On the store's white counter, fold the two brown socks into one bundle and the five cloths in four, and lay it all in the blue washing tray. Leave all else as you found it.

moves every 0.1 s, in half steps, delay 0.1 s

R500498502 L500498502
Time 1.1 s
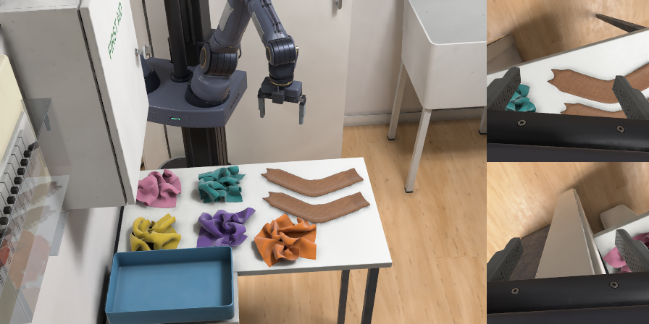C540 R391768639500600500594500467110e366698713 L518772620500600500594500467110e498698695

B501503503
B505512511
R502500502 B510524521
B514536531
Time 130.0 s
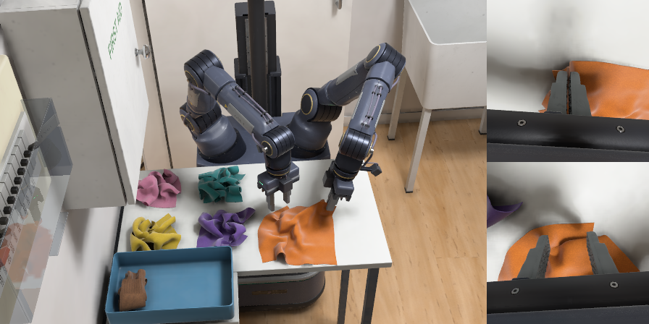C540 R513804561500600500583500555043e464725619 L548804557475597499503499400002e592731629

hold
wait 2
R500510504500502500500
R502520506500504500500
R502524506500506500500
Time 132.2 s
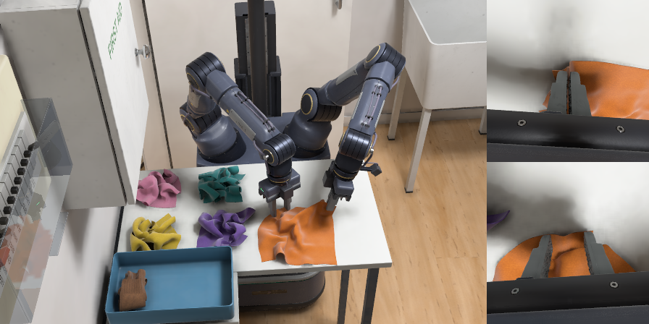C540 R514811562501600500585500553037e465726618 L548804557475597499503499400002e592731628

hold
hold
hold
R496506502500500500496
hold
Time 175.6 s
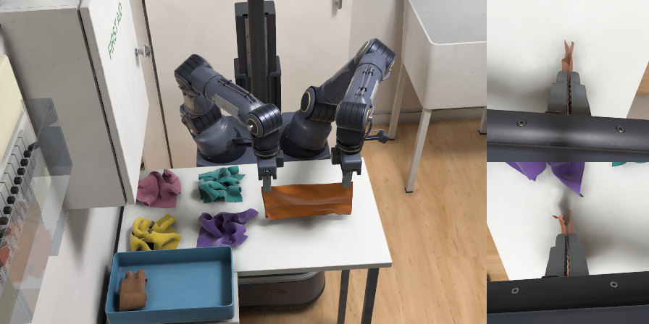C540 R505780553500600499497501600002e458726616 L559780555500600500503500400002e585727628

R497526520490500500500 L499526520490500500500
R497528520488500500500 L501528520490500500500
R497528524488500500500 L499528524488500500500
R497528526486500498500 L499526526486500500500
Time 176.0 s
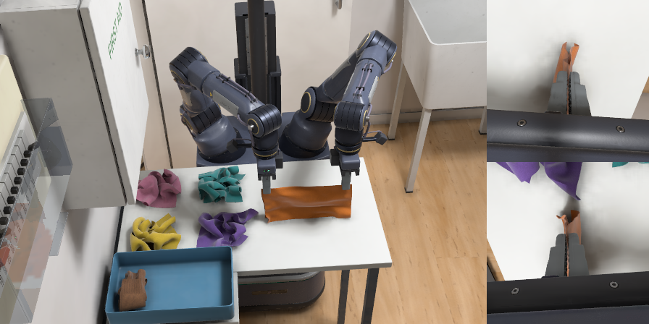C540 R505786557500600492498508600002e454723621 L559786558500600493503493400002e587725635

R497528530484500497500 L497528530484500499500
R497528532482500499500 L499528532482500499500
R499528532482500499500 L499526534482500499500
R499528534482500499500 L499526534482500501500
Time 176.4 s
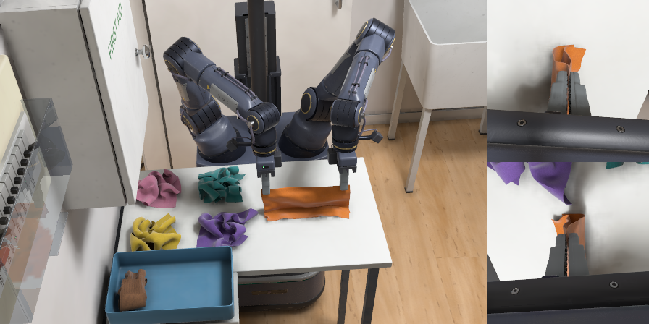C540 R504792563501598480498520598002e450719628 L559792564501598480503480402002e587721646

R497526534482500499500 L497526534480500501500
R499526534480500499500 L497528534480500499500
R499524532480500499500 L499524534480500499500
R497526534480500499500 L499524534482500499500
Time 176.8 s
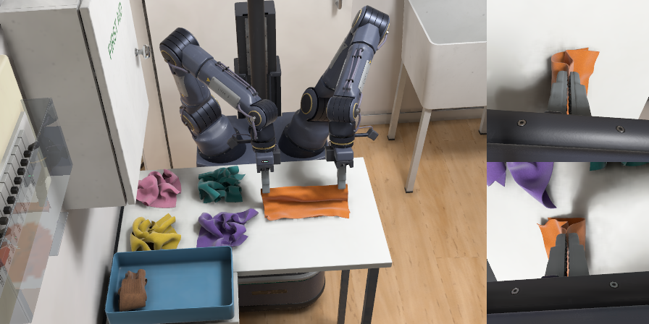C540 R504798570501594467498533594002e447716635 L558798571501594467503467406002e586717658

R499524534482500499500 L497522534482500499500
R499520530482500499500 L497520530482500499500
R499518528484500499500 L499520528484500499500
R497518528484500499500 L499518528484500499500
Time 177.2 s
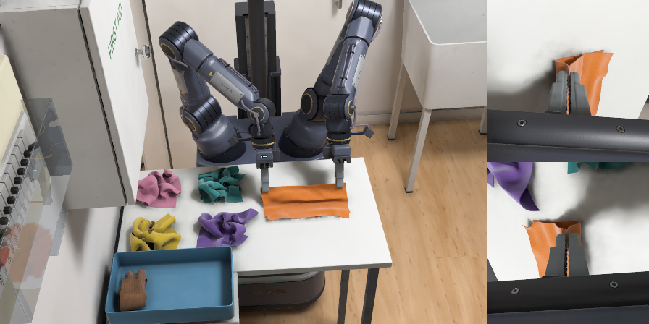C540 R504804576502589454498546589002e446714641 L558804578501589454503454411002e582715669

R497516526486500500500 L499516526486500500500
R499516526486500500500 L499516526486500500500
R499514522488500500500 L499514522488500500500
R497510518490500502500 L497510518490500500500
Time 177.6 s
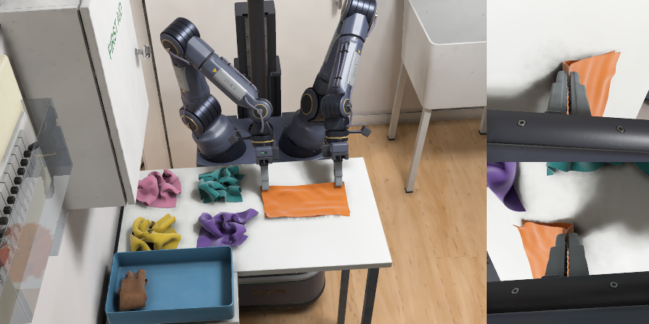C540 R504807582502584445498555584002e447713645 L558808583501584445503445416002e579715676

R500504512 L498504510
R500502506
hold
hold
R498498502500500498510 L500498502500500500510
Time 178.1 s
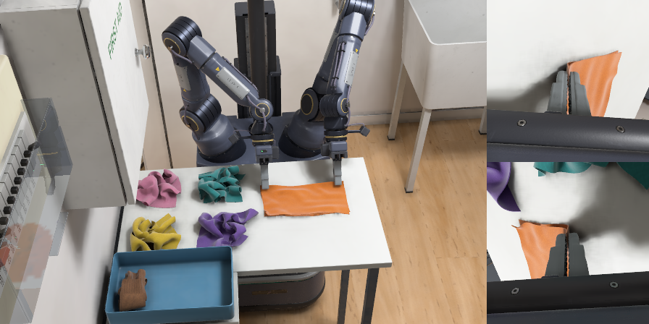C540 R504809583501582443498557582002e448713646 L558809585501582443503443418002e578715678

R498496504500500500514 L500498504498500500514
L500496506
R500496506 L500494506
R500492510 L500490510502500500500
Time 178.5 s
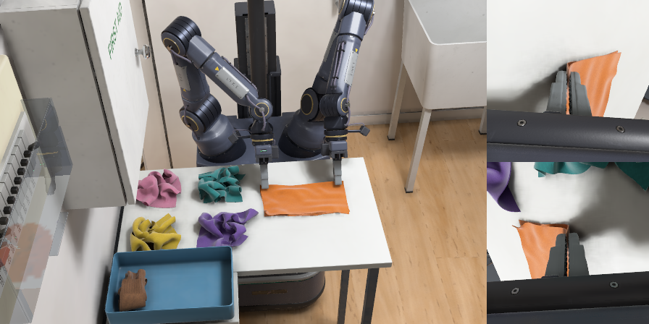C540 R504808584501582443498557582005e448713646 L558808585501582442503442418010e578715679

R497486516 L499486516
R495480522502500500500 L499480522502500500500
R495476528504500498504 L501476528504500498504
R495476526504500500500 L501476526
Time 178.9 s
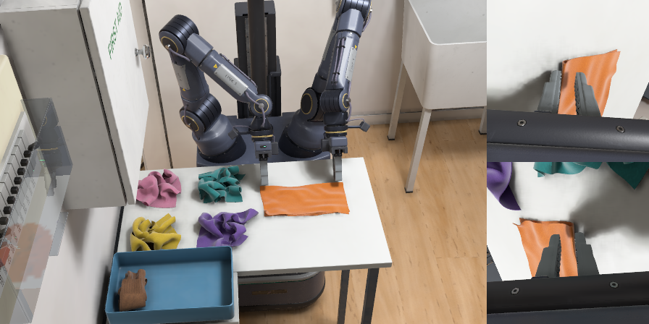C540 R503806587501582443498557582016e445712648 L558806588501582443503443418016e576715684

R497480522504500500500 L501480520504500500500e489506534
R498488512 L500490512
L500496504
hold
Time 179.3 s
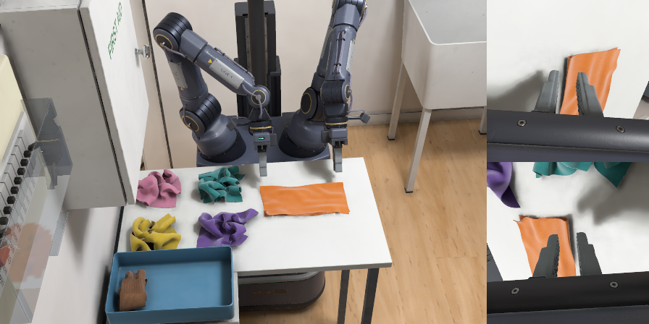C540 R503802591502584445498555584020e441712651 L558802592501584445503445416020e574716691

R500500502
R502500502500502500500 L500498502
R506498496504508496500 L506496500504500502500
R512496492506514492504 L514492498506500502505
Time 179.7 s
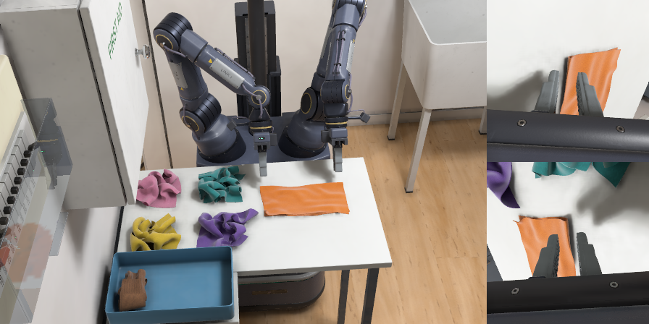C540 R503802591501584446499554584020e441712651 L559802592501584446503446416020e574716692

R514496488508518488500 L518490497510502502500
R516496489510520486500 L518486497510502504509
R518496487512524486500 L520486497512502506500
R520496487512526486506 L524486495512502504507
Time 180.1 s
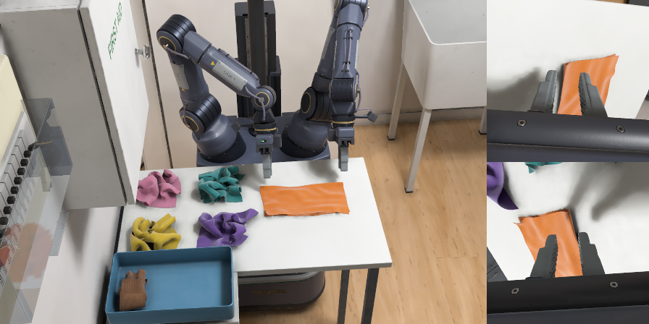C540 R507801588502588452516547587024e444712649 L563799591498588452503452412029e576717690

R522496487512526486500 L526486495514500504500
R522496487512528486500 L526484495514500504503
R523494485512528488500 L524484497514502506500
R523494485512530488506 L526484495514502506500
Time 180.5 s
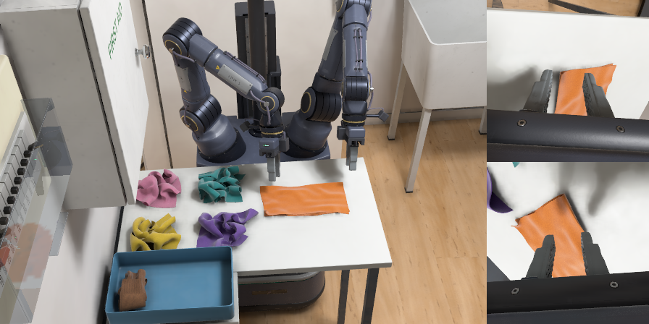C540 R512800585501592460537537585030e449713644 L568796590494592461504461408036e577716687

R523496485514532488500 L526484495514502504500
R523496485514532488500 L526484495514502504500
R522496487512530488500 L524486497512502504500
R520496489510530490504 L522488497512500504506
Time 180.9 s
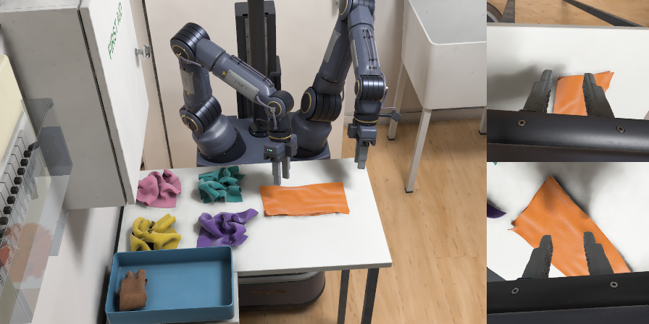C540 R517800581501595470559524577036e454714639 L574793589490595471504471404036e579716682

R518496489510530492500 L520488499512500504500
R518498489510528492500 L518490499510502504500
R516500489510528492500 L516490497510502504500
R516502491512530494500 L516490497510500502500
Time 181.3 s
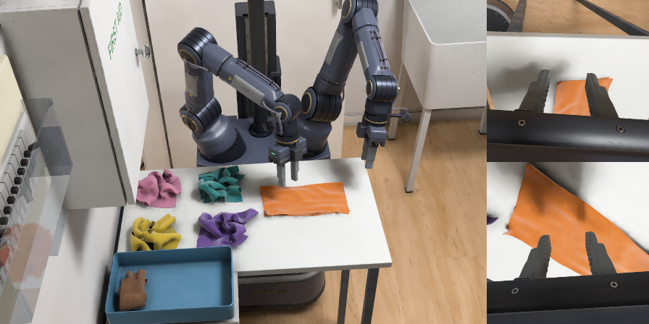C540 R521799579501597477576514564040e460716635 L579791588486597479504479402042e580715677

R516502491512532494500 L516492499510500502500
R518504491510532494500 L516492499510502504500
R518504491510534494500 L516492499510502504500
R518506489510534494500 L516492499510500502500
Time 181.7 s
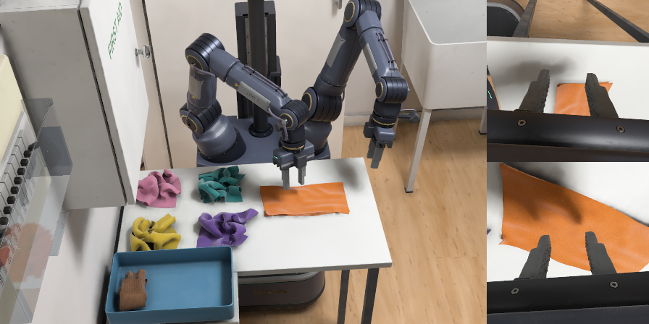C540 R525800576500599486589506545040e465719631 L583789587483598486504487401042e582715671

R516508489510534496500 L514492498510500502500
R514510490510532496500 L514492498510502504500
R514512492510530496500 L512494498510502504500
R512512492508528498500 L512494498508500502500
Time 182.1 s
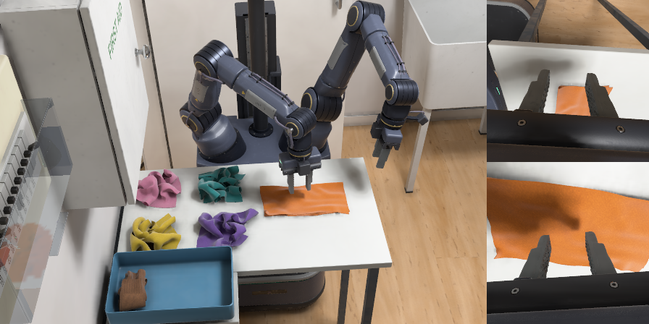C540 R529802574500600494598501522040e471722627 L586788586480598494503494400042e583716666

R510512494508524500500 L510496500506500500500
R508512496506518500506 L508496500504500500500
R504512496504514498500 L504496500504500500500
R502514498502510498500 L502496500
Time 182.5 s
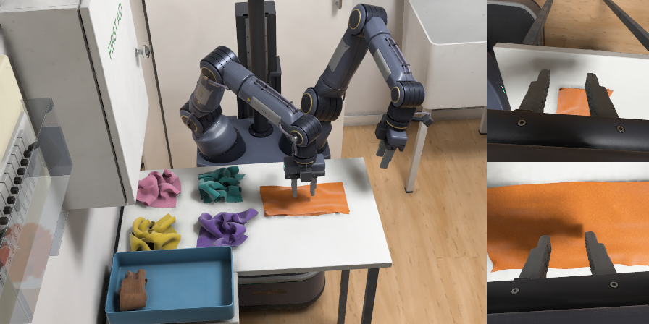C540 R532805572500600499600500505040e475725623 L588788586479598498503499400042e584716663

R500516500
R500520502
R498520502
R498520502
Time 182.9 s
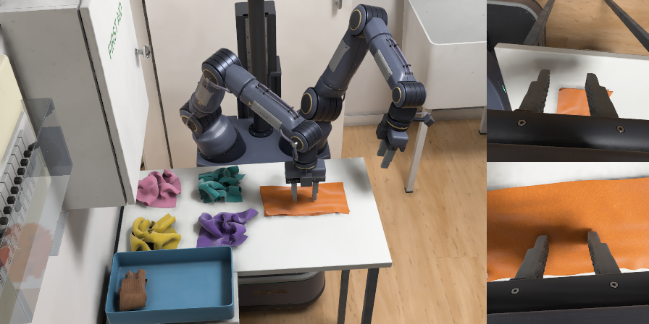C540 R532809572500600500600500502046e476726622 L589787585479598499503500400042e584717662

R498512502
hold
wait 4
L496498502
hold
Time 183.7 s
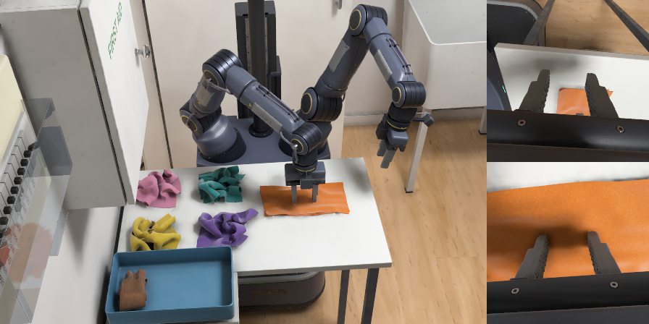C540 R532811572500600500600500502046e477727622 L589787585479598499503500400042e584717662

hold
hold
R498502500500500500493
hold
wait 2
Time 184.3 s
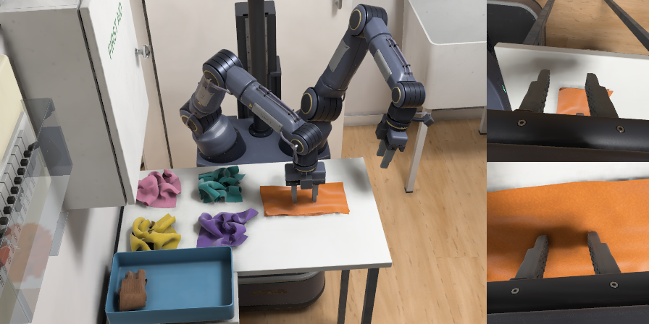C540 R532811572500600500600500502046e477727621 L588787585479598499503499400042e584717662

hold
hold
R498502502500500500496
hold
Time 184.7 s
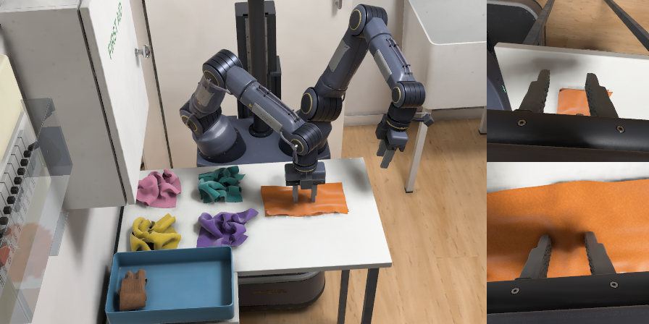C540 R532811572500600500600500502036e477727621 L588787585479598499503499400042e584717662

hold
hold
R498504502500500500495
hold
hold
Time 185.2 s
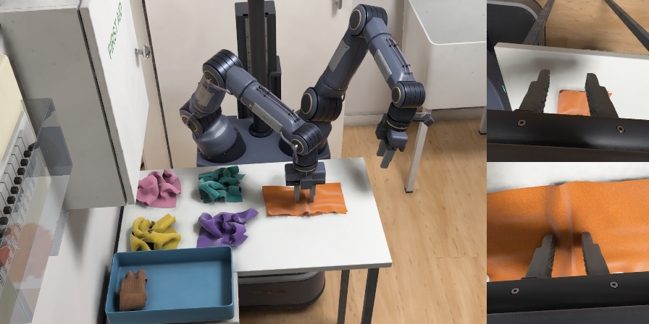C540 R532811572500600500600500502031e477727621 L588787585479598499503499400042e584717662

hold
R498504502500500500496
hold
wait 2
R498504502500500500495
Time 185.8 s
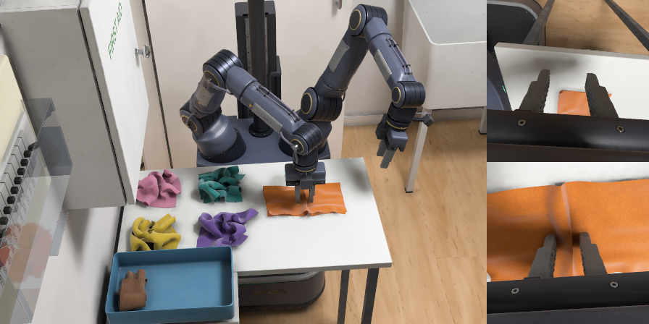C540 R532811572500600500600500502027e477727621 L588787585479598499503499400042e584717662

hold
hold
hold
R498504502500498500495
hold
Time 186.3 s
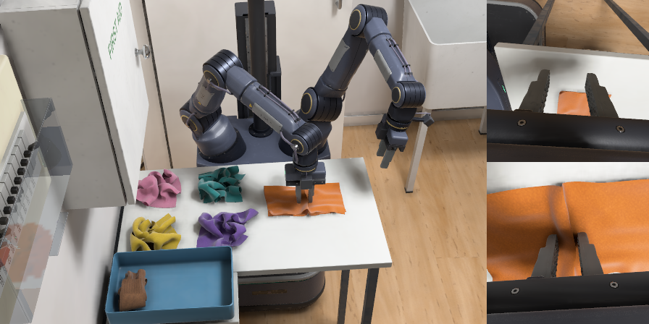C540 R532811572500600500600500502018e477727621 L588787585479598499503499400042e584717662

R498504502500500500500
hold
R498504502500500500496
hold
hold
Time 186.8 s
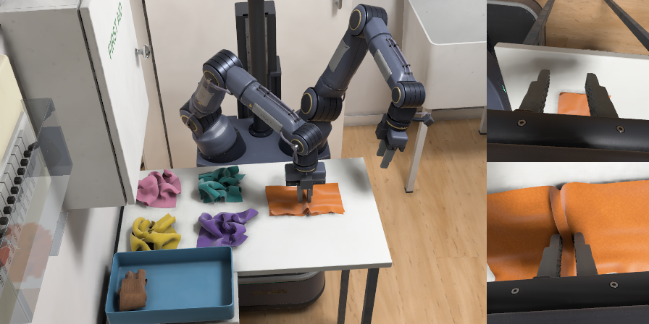C540 R532811572500600500600500502014e477727621 L588787585479598499503499400042e584717662

hold
R496504502500500500495
hold
hold
hold
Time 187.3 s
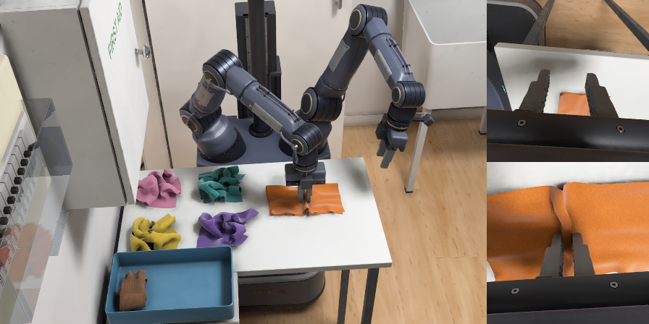C540 R532811572500600500600500502010e477727621 L588787585479598499503499400042e584717662

R498504502500500500496
R498504502500500500504
R498504502500500500503
hold
R498504502500500500495
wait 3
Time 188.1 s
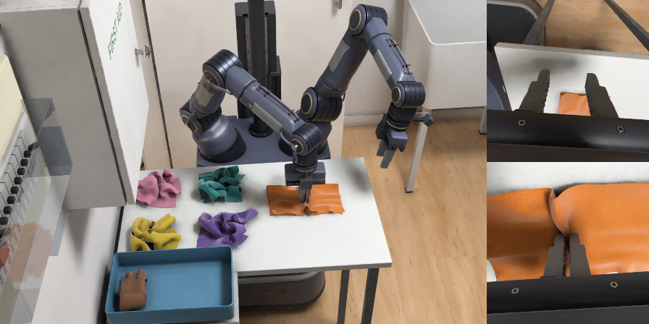C540 R532811571500600500600500502005e477727621 L588787585479598499503499400042e584717662

hold
hold
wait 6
R498494502500498500500
R498484504
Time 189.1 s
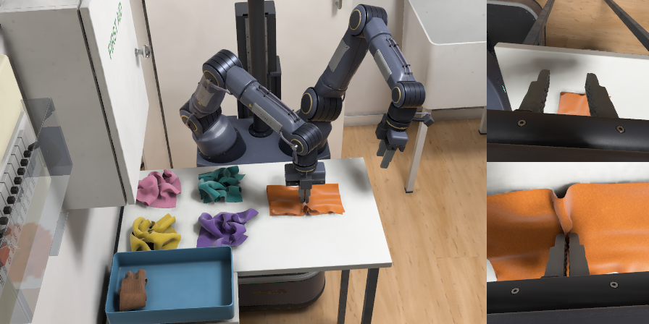C540 R532811572500600500600500502003e477727621 L588787585479598499503499400042e584717662

R498474502500498500500
R498468502500498500500
R500466502500496500500
R500464502500494500500 L498498502
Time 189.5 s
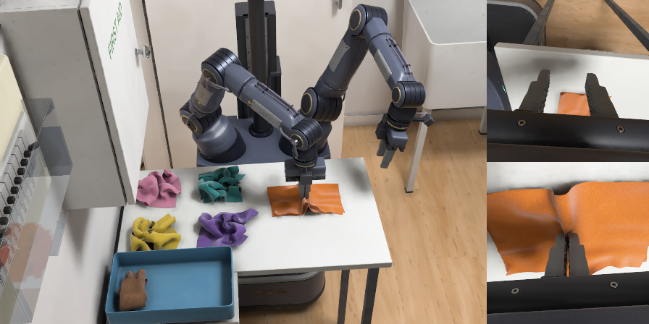C540 R532806572500600500600500504003e476726622 L588787585479598499503499400042e584717662

R496460502498492500500
R494458500498488500500
R492452498496482500500
R490450494496478500500
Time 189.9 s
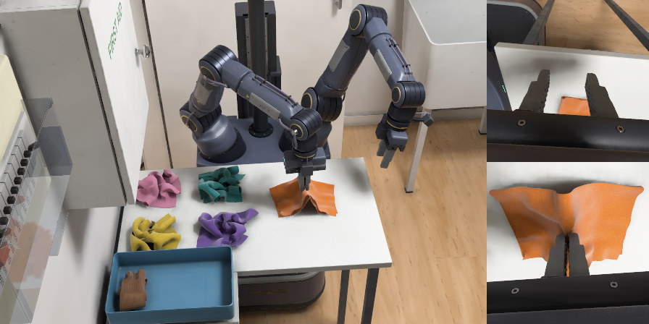C540 R532797571500600499599500512003e474724624 L588787585479598499503499400042e584717662

R488448494494476500500
R486450492494474502500
R488450492494472502500
R488454492494474502500
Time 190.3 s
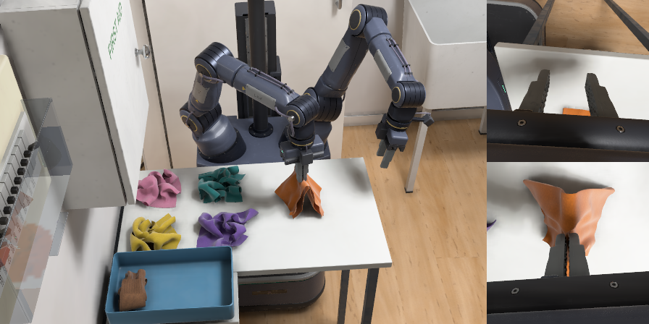C540 R529787569500600495595501530003e472723625 L588787585479598499503499400042e584717662

R488460494494478502500
R490466496496482502500
R494480498
hold
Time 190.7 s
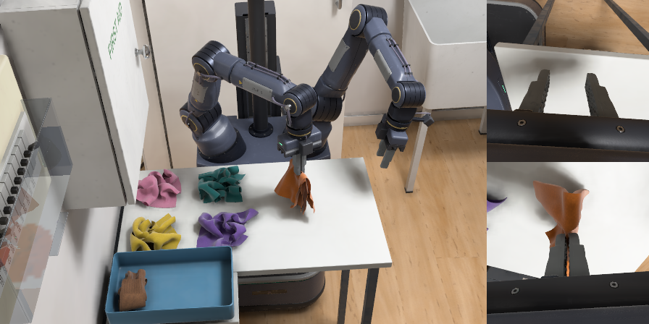C540 R528779568500600491590504544003e470722626 L588787585479598499503499400042e584717662

R498498502
hold
hold
hold
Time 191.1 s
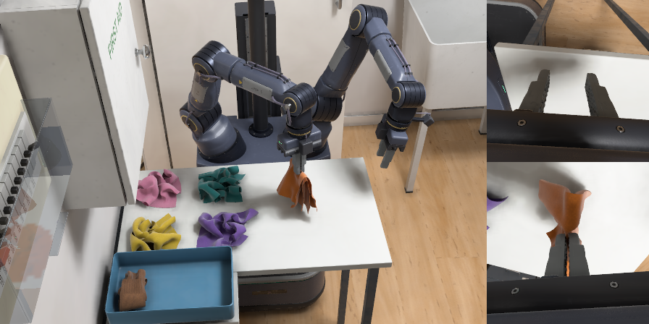C540 R528778568500600491590504544003e470722626 L588787585479598499503500400042e584717662

hold
R498500502500498500500
hold
hold
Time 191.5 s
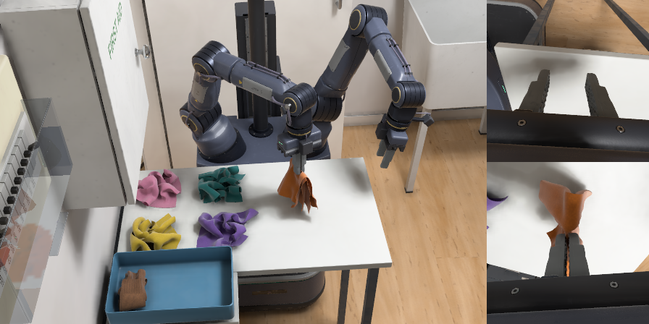C540 R528779568500600491590504544003e470722626 L588787585479598499503500400042e584717662

R498498502
hold
hold
hold
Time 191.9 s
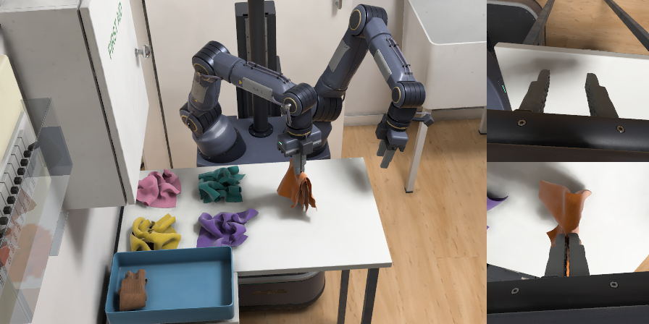C540 R528779568500600492590504544003e470722626 L588787585479598499503500400042e584717662

hold
hold
hold
hold
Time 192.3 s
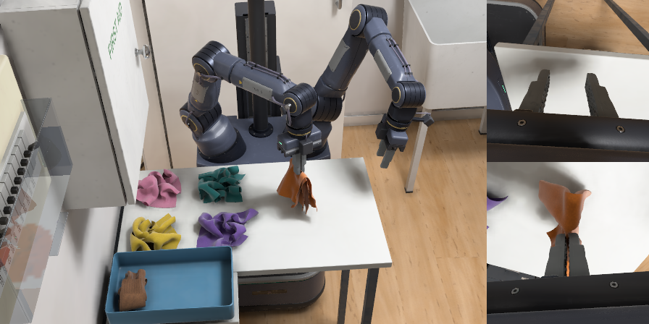C540 R528779568500600492590504544003e470722626 L588787585479598499503499400042e584717662

hold
hold
R488492490496492500500
R477486475492486500500
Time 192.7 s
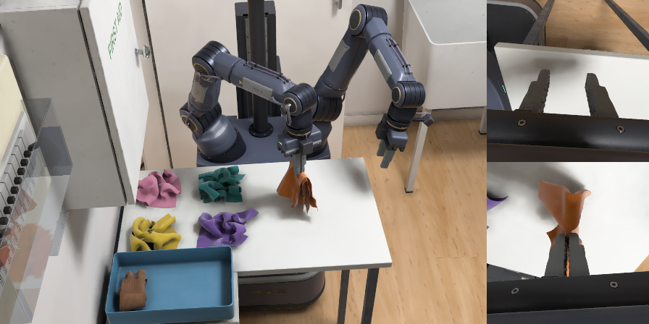C540 R527778567500600491589504545003e470722626 L588787585479598499503500400042e584717662

R469482465490482502500
R465480463490480502500
R463478461490476504500
R461476459488474504500
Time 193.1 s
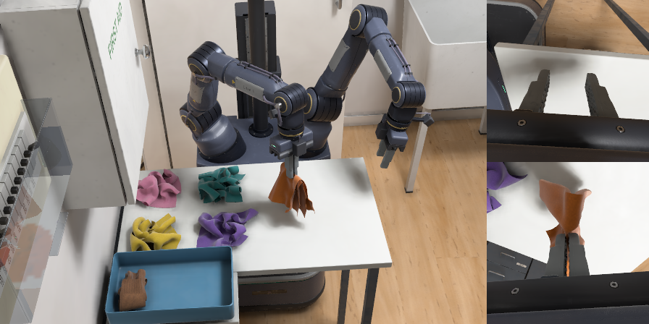C540 R521775560501599484582508557003e467722625 L588787585479598499503499400042e584717662

R461476455488476506500
R460476453488476506500
R458478453488474506500
R456478450486474506500
